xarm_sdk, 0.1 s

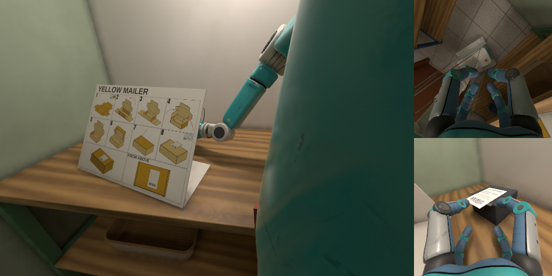R 514 -525 932, 99 -5 -10, -12 -60 -79, 66, tips 0 -40 123, 40 0 123, 0 40 123, -39 0 123. L 372 131 987, -14 7 -99, 96 26 -12, 27, tips 0 21 123, 20 0 123, 0 -20 123, -20 0 123. Base. Head -60 25. Camera 122 -80 1153, 45 -78 -43, -87 -50 0
right.set_servo_cartesian([513.6, -525.1, 932.3, -97.5, -37.0, -88.6])
right.set_gripper_position(444)
right.move_thumb(0.0, -39.7, 123.0)
right.move_index(39.8, 0.0, 122.9)
right.move_middle(0.0, 39.6, 123.0)
right.move_ring(-39.4, 0.0, 123.4)
left.set_servo_cartesian([372.3, 130.5, 987.0, -173.1, -6.1, 104.7])
left.set_gripper_position(182)
left.move_thumb(0.0, 20.5, 122.8)
left.move_index(20.3, 0.0, 123.2)
left.move_middle(0.0, -19.9, 123.3)
left.move_ring(-20.0, 0.0, 123.3)
base.move(0.0, 0.0, 0.0)
head.move(-60.1, 25.3)

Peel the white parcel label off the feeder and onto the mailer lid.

right.set_servo_cartesian([518.6, -501.5, 930.8, -97.5, -36.9, -87.2])
right.set_gripper_position(377)
right.move_thumb(0.0, -34.8, 123.0)
right.move_index(34.8, 0.0, 122.9)
right.move_middle(0.0, 34.6, 123.0)
right.move_ring(-34.5, 0.0, 123.4)
left.set_servo_cartesian([372.4, 130.6, 986.9, -173.1, -6.1, 104.7])
left.set_gripper_position(184)
left.move_thumb(0.0, 20.7, 122.9)
left.move_index(20.6, 0.0, 123.3)
left.move_middle(0.0, -19.6, 122.9)
left.move_ring(-19.6, 0.0, 122.9)
